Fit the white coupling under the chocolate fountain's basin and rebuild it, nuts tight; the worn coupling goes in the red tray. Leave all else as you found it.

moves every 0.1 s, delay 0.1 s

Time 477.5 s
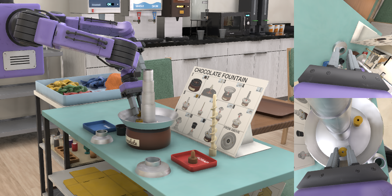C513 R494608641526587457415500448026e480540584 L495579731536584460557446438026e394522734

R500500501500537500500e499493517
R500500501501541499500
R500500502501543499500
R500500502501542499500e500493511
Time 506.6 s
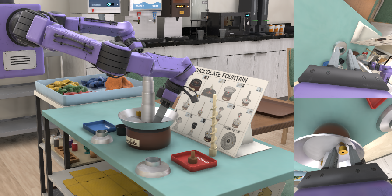C513 R510608614458591500501501400026e477540555 L495580731536584460557446438026e394522734

R500500501500527500500e495499484
R500499501500551500500
R500499502500564500500
R501499502499571500490e480488451
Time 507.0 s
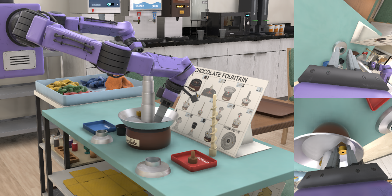C513 R510608614460591511474501403025e475539547 L495579731536584460557446438026e394522734

R501499502499572500500
R501499502500572501500
R501499502500570501500
R501499501500567501500e479486468
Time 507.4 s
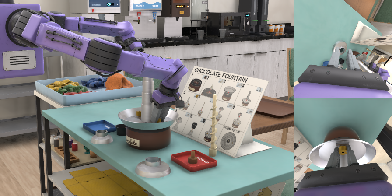C513 R511608615480591537412501452025e468534532 L495579731536584460557446438026e394522734

R501499501500563501500
R501499501500559501500
R501499500501557501500
R501499500501556501500
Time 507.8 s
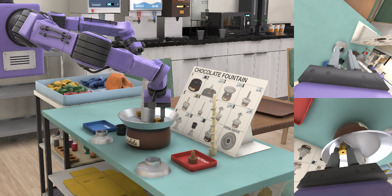C513 R511608615509591541402501520025e463530526 L495579731536584460557446438026e394522734

R501500499501552500500
R500500499501547500511
R500500499501527500500
R500499501501501500500
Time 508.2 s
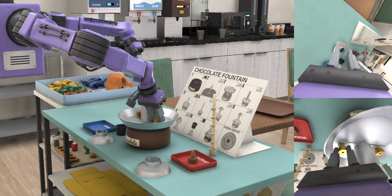C513 R512608615530591529429501570036e464530526 L495579731536584460557446438026e394522734

R500498501500473500500
R498498502500453501500
R497498502500441500500e501502502
R497499502501435500500
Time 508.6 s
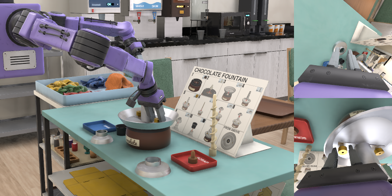C513 R511608615520591536412500548036e463529526 L495579731536584460557446438026e394522734

R497500501501431500500
R498500500501428500500
R498499500501427500500e521519533
R498500499501426500500
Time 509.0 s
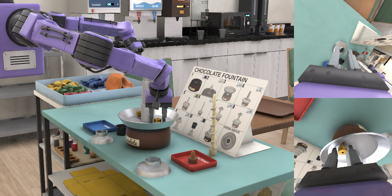C513 R511608615489591540403500474036e468533532 L495579731536584460557446438026e394522734

R498500499501426501500
R498500498500427500500e523515549
R499500499500431500500
R499500499500440500500
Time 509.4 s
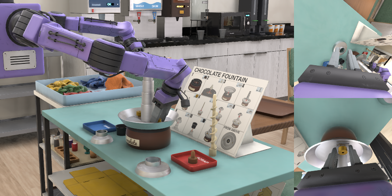C513 R510608614463591520453500412036e475539546 L495579731536584460557446438026e394522734

R500500499500454500500
R500500499499473499500
R500500499499487499500e501504508
hold
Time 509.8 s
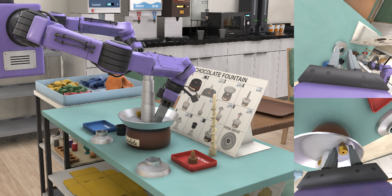C513 R510608614458591500500500400036e478540554 L495580731536584460557446438026e394522734

hold
hold
hold
R500500500500512500481
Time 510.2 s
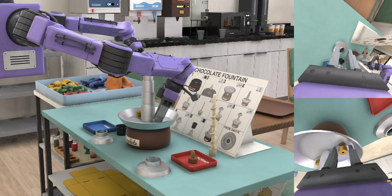C513 R510608614458591499503500400036e477540555 L495579731536584460557446438026e394522734

R500500500500525500500
R500500502500543500500
R500499502500555500500e486494462
R500499502500564500500
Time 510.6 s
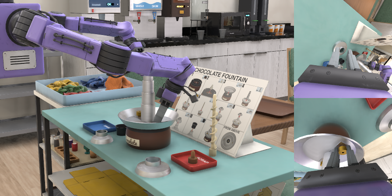C513 R510608614460591511473500404025e475539547 L495579731536584460557446438026e394522734

R500499502500568500500
R501499502500569500500
R501499502501568501500
R501499501501564501500
